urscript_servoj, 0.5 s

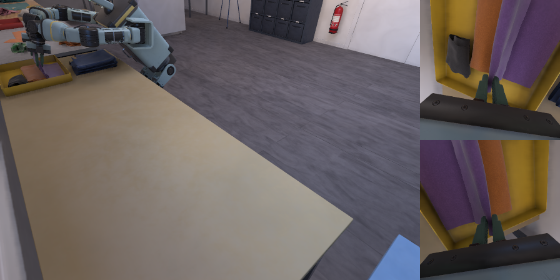R joints 139 23 -97 76 -92 80 -35, 670 -126 102, 32 0 -95, 95 -1 32, 11. L joints 134 21 -89 75 -98 86 -36, 671 117 102, 31 0 -95, -95 -1 -31, 11. Torso joints 276. Base. Camera 732 1857 626, -49 -62 -61, -79 61 0
servoj([2.4251, 0.3989, -1.6939, 1.3350, -1.6094, 1.4017, -0.6142]) # right
rq_move(230) # right
servoj([2.3414, 0.3728, -1.5543, 1.3046, -1.7041, 1.4940, -0.6295]) # left
rq_move(230) # left
set_torso([0.276])
set_base([0.000, 0.000, 0.0000])

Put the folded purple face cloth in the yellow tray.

servoj([2.4398, 0.4412, -1.6961, 1.4513, -1.6349, 1.3993, -0.5377]) # right
rq_move(242) # right
servoj([2.3645, 0.4217, -1.5779, 1.4283, -1.7070, 1.4826, -0.5534]) # left
rq_move(242) # left
